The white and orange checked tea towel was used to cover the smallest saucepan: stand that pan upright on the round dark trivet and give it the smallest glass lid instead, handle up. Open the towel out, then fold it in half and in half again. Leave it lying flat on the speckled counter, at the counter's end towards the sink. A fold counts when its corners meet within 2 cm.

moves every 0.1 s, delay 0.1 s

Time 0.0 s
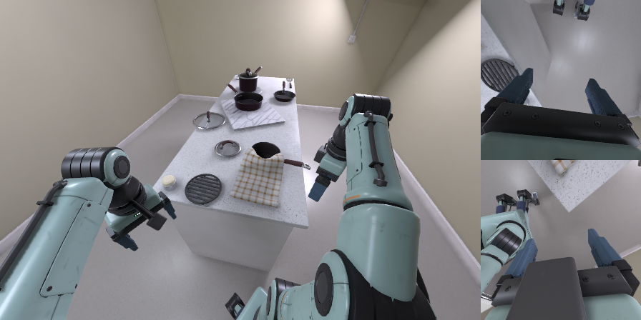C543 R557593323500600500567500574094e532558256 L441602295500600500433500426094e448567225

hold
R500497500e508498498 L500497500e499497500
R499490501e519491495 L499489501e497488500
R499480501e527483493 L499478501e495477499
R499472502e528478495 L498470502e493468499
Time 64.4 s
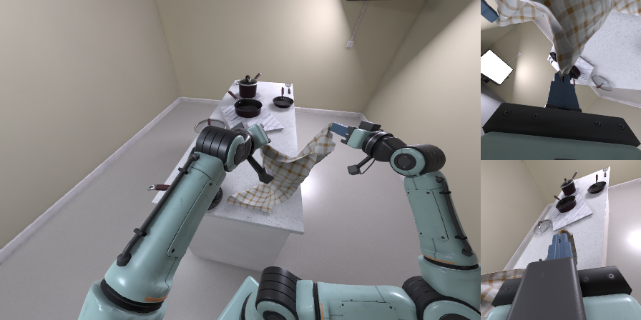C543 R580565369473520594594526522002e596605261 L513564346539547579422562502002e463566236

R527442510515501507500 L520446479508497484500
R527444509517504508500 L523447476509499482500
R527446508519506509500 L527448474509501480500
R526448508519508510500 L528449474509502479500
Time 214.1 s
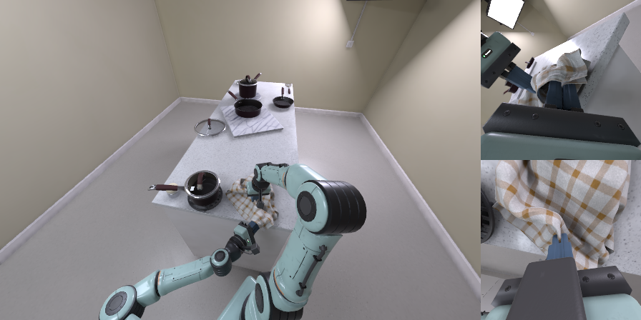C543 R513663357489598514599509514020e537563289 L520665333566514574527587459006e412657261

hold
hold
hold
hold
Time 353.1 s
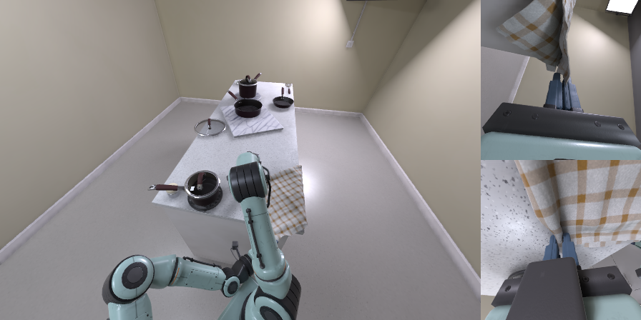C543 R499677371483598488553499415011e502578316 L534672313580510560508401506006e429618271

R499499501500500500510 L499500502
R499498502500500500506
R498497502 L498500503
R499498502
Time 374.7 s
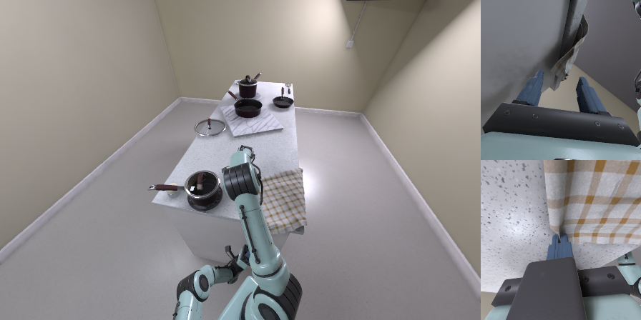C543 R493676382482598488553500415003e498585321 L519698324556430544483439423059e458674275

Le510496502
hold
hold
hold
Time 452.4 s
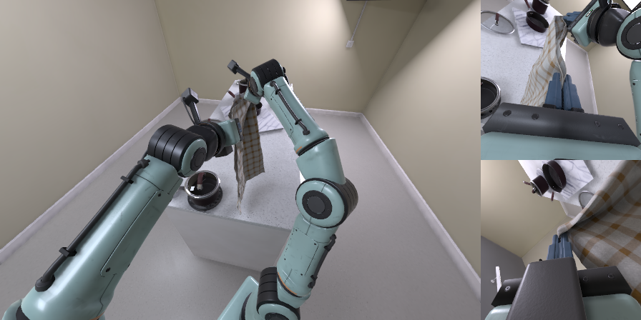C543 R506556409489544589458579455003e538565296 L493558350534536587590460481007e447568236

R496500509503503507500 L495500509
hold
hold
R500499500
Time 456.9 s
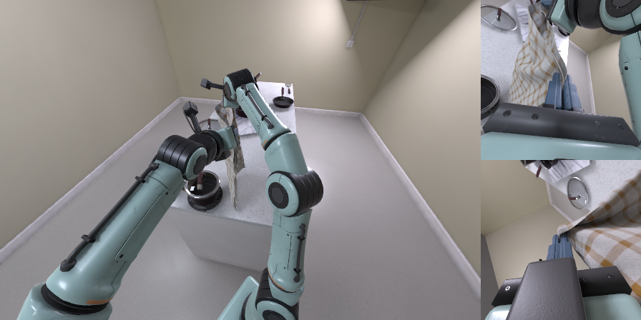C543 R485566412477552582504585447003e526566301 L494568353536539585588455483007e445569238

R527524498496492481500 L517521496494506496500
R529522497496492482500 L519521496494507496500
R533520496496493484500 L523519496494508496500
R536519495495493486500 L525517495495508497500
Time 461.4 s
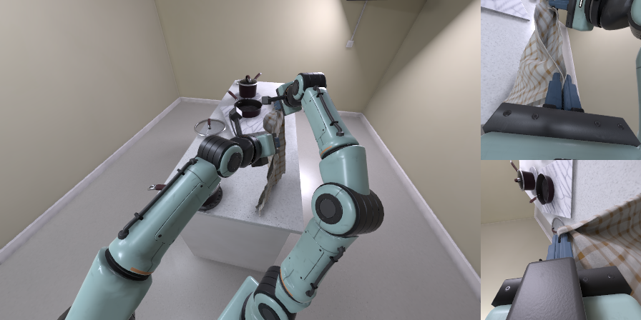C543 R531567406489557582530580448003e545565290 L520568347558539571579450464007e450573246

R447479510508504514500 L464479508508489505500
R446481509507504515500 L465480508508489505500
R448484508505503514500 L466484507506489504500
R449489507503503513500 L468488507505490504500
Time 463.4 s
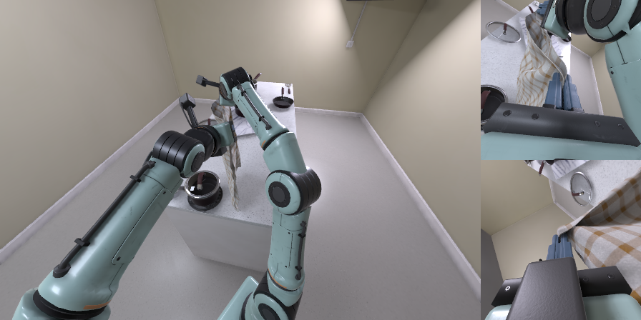C543 R481563412476548584497586449003e525566302 L491563354532535588591464481007e446568237

R523525499496493484500 L515523497495508500500
R523526499496493483500 L516523497495508500500
R524527499495494483500 L517523497495508500500
R525527498495494484500 L518523496495509500500
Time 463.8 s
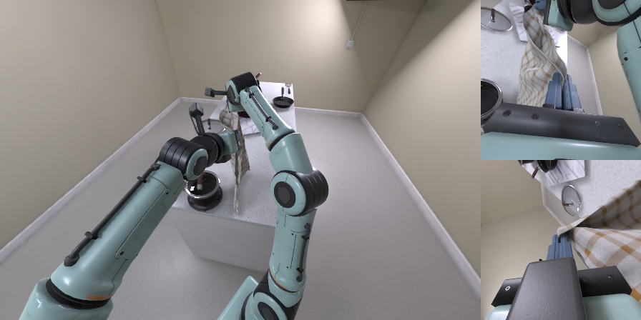C543 R489572412480556580517582446003e528566301 L496571353540540583589463475007e444570238

R528525497495493485500 L521523495496510500500
R531524496495493485500 L524521495496510499500
R535522495495493486500 L529519494497511499500
R538522494495493487500 L532518493497512499500
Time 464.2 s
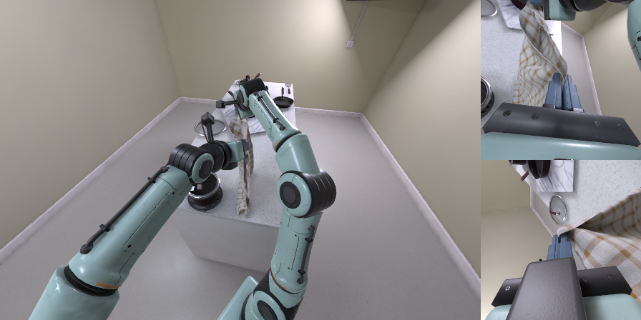C543 R499580411484564575536575444003e531566299 L504579351549544575586461466007e443572242

R540521494495493488500 L534517493498512499500
R541521494494493488500 L535517492498513499500e498513518
R542520494494494489500 L535516493498512499500e498514519
R542519494494495490500 L534516493498512499500e498516520
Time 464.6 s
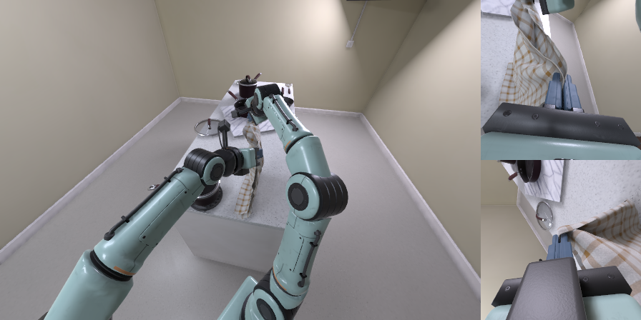C543 R513587409487571569550565443003e535565297 L516584348560545566580459455007e442576248

R541518493494496493500 L533514493498510498500e501515519
R540517493494498494500 L533514493498509497500e503514517
R539515493494499497500 L532512493498508497500e506511515
R539513493494501498500 L532511493497507497500e509509513
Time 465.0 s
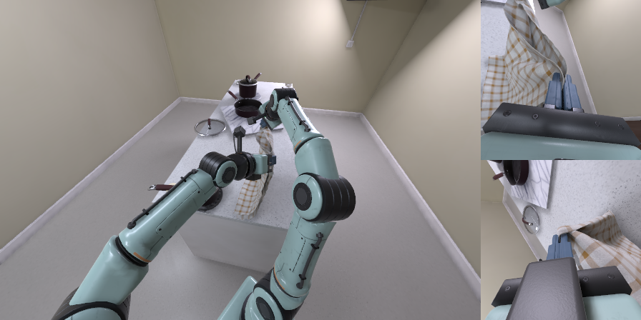C543 R525592407490576565556558441003e537565296 L525589346567545559574457449007e443580252

R539512493494502500500 L531510493497506497500e510507512
R539512494494503500500 L530511493497505497500e511507511
R538512493494503501500 L531511493497505497500
R538512493494503501500 L530510493497504497500
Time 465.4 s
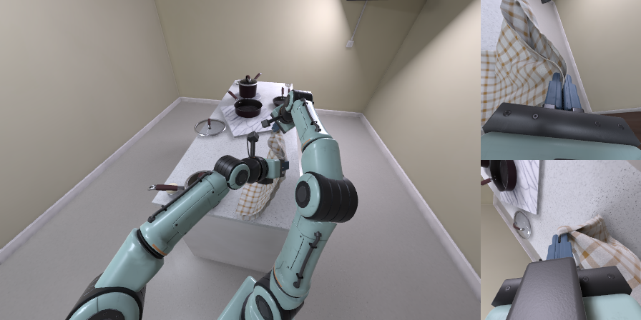C543 R540597404492580559555553435003e538566296 L537593343573544552568452445007e447583257

R532510494495502501500 L526508495498504497500
R525508496496502501500 L520506496498503497500
R514505498 L512504498
hold
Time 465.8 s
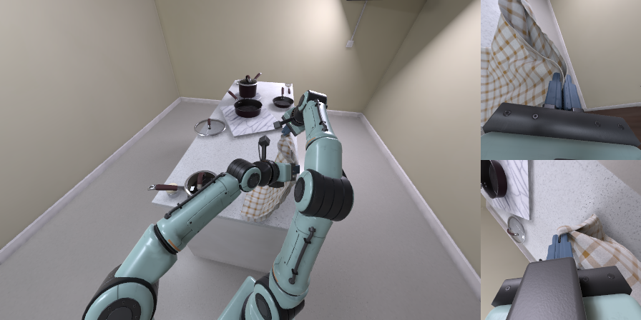C543 R549600402492583555553551432003e538566298 L544595342576544548565449444007e450585260

hold
hold
hold
R500500500
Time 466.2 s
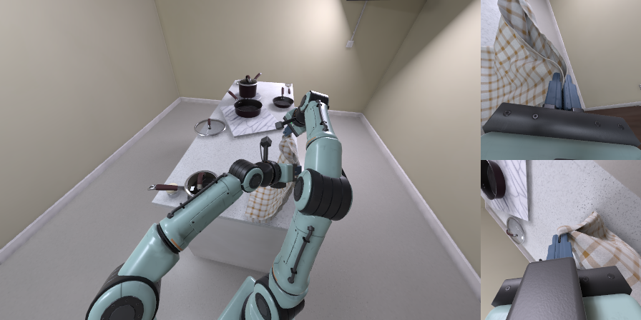C543 R550600402492583555552550431003e538566298 L545595342577543547564448444007e451585260

hold
hold
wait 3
R501498500500496497500 L499500500
R501497499500492493500 L499499500
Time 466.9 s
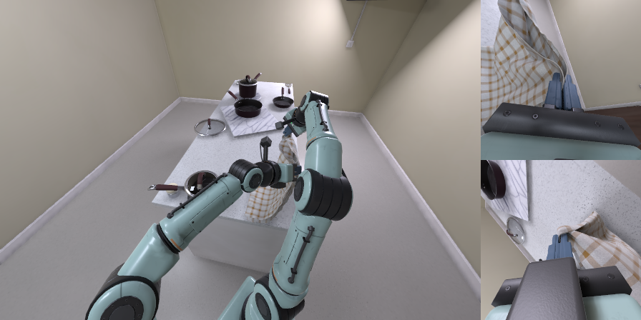C543 R550600402492583555552550431003e538566298 L545595342577543548564448444007e451585260

R501495499501487489500 L498499501
R500494499501484487500 L498498501
R501493499501482486500 L497498502501499499500
R501493499501481486500 L497498502
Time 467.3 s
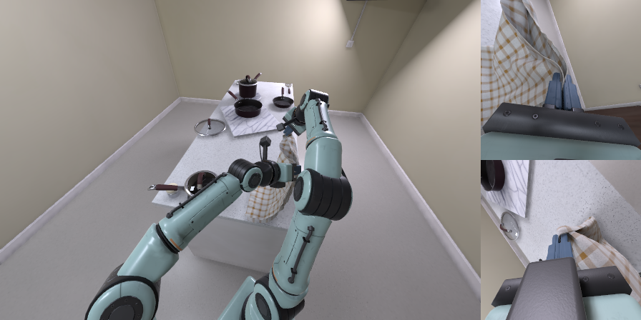C543 R550599402494584555568543441003e538566299 L545595342577543547564448444007e450585260

R501494499501481486500 L497498502
R500493499501481485500 L498498502
R500493498501481485500 L498497502500499499500
R500493498501481485500 L498498502
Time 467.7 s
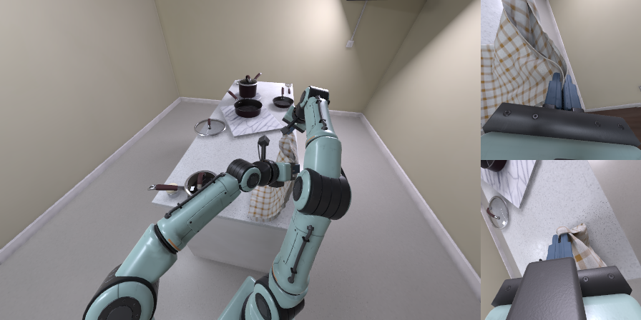C543 R550597402496584554586531458003e538566299 L544594343576542549564448444007e450585260

R501493498501481486500 L497498501501499499500
R501493499501481486500 L497498501
R501493499501481486500 L497498502501499499500
R500494499501481485500 L497498502
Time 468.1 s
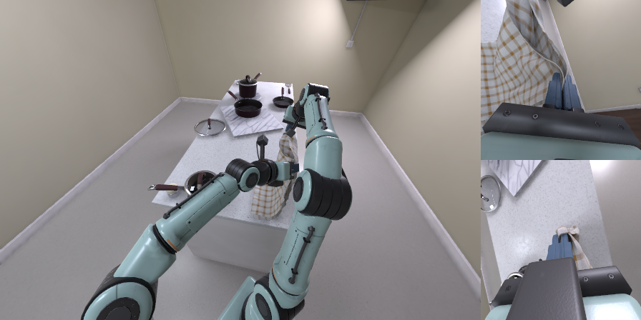C543 R550594401498584554597516479003e538566299 L543594343576541550565448444007e449585260

R500493499502481485500 L496497502
R499492500502481485500 L495496502500499500500
R497490501503482485500 L494492502501498500500
R494488502503483484500 L492490503501496500500
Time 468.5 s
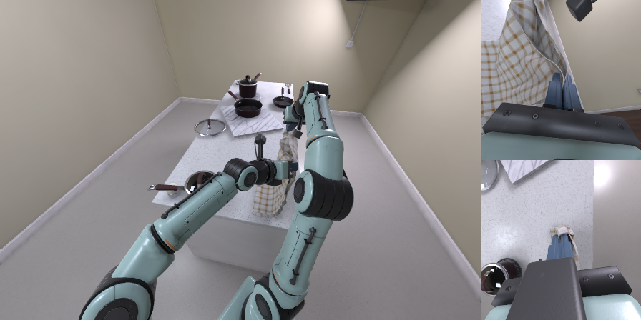C543 R550592401500583556600501499003e538566298 L542593344576541551565448445007e449585260

R492486503504483484500 L490487504501496500500
R491485504505483483500 L488486504501495500500
R491484504505483483500 L487485505501495500500
R491485504505484483500 L487485505502495500500
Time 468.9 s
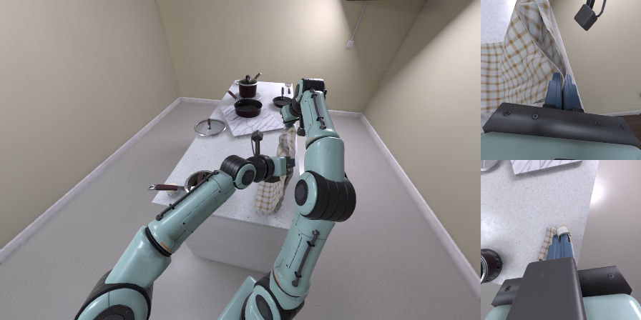C543 R548587402504580560595479521003e538565296 L538588345573540555568448448007e449582257

R490485504505484484500 L488485505502495500500
R490485504505484484500 L487485504502495500500
R490485504505483484500 L488485504501495500500
R490485504505483484500 L487484504501495500500
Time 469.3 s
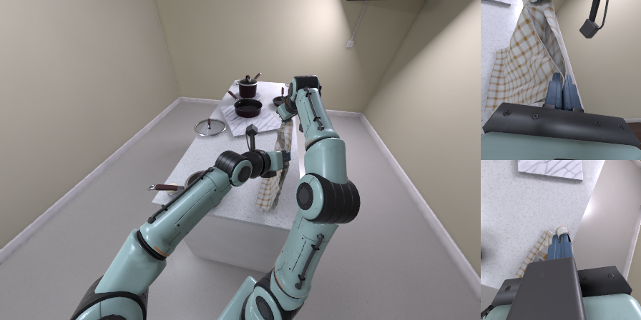C543 R544582403507575565584460537003e539565295 L534583347570539560571449451007e449580255

R490485505505483484500 L488484504501495500500
R490485505505483483500 L488484504501495500500
R490485505505483483500 L487485504501495500500
R490484505506483483500 L486484505502495500500
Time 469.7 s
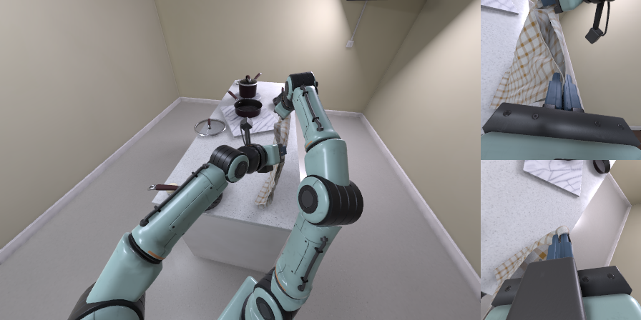C543 R541577405508570571566443549003e539565294 L530578349566538565574450455007e449578253

R486482505507484484500 L482482505503494500500
R480478506509486484500 L477479506504493501500
R470473507511487484500 L468475506505490502500
R463470509513489485500 L461471507506489503500
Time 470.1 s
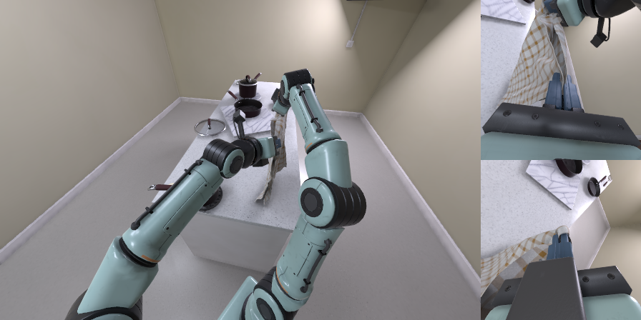C543 R536570406507563578544428554003e539564292 L524572351561537570577452458007e449576250

R458469510514490486500 L457470508507488503500
R456471511514492489500 L455472508507488503500
R456477511512493492500 L455478508507488504500
R458483511509493496500 L456483507506489504500
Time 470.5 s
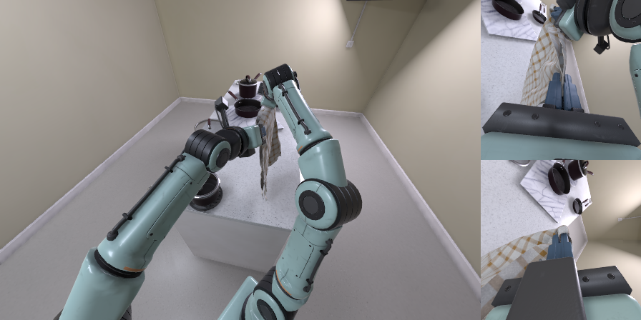C543 R524561409507551586528416548003e538564293 L512564354551533579583457465007e449574247

R461490511507494499500 L459489507504491504500
R464495510505494501500 L462493506503492503500
R470498509503495502500 L467496505502494503500
R478500508502496503500 L474498503502495502500
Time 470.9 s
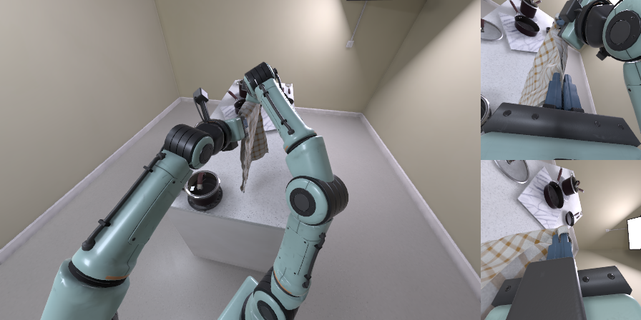C543 R508557412501543590522412542003e533565297 L497560357539531586589463473007e446572244

R488500506 L484498500
R495501505
hold
hold
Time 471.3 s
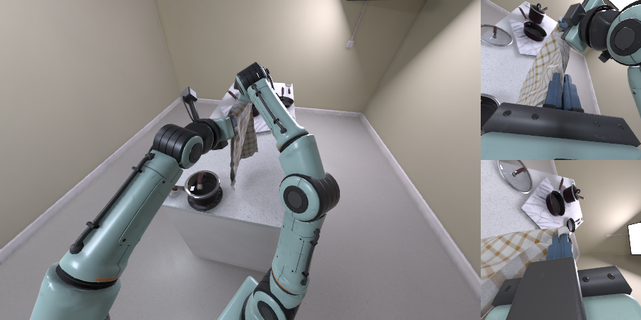C543 R503556413497543590523412542003e531565298 L492560358536531588590464475007e445572243

R502501503
hold
hold
hold
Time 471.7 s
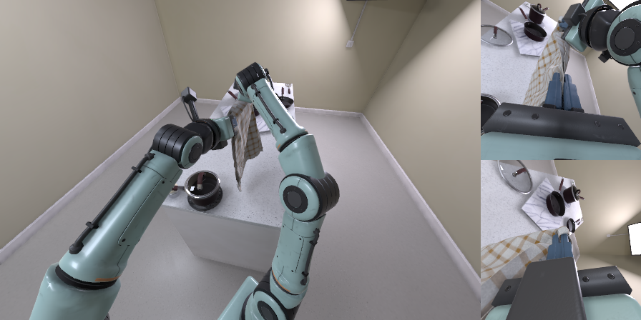C543 R503556413497543590523412542003e531565298 L492560358536531588590464475007e445572243

hold
hold
hold
hold
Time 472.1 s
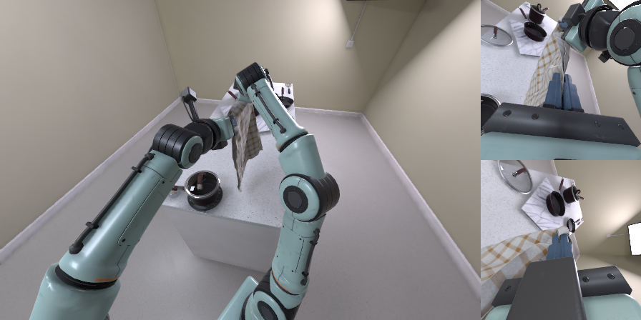C543 R503556413497543590523412542003e531565298 L492560358536531588590464475007e445572243

hold
hold
hold
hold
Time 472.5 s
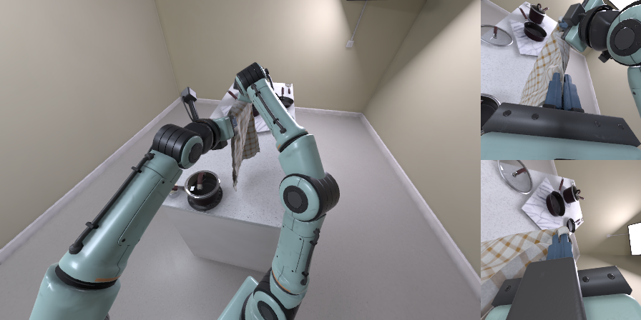C543 R503556413497543590523412542003e531565298 L492560358536531588590464475007e445572243

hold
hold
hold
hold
